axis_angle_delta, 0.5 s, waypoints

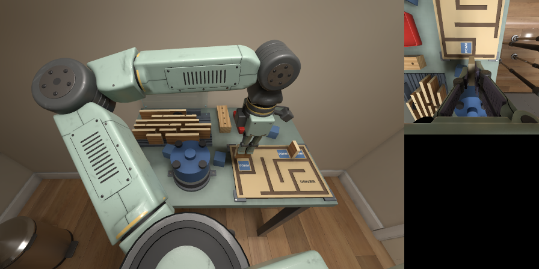R 480 -213 162, 1 1 -100, -97 23 0, 11. Base. Head -14 49. Camera 232 -19 542, 64 -16 -75, -24 -97 0

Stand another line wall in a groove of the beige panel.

position: -2.0 -2.7 -7.7; rotation: -0.36 0.49 0.80 0.9; gripper: 0.0
base: 0.0 0.0 0.0
head: 0.1 0.0
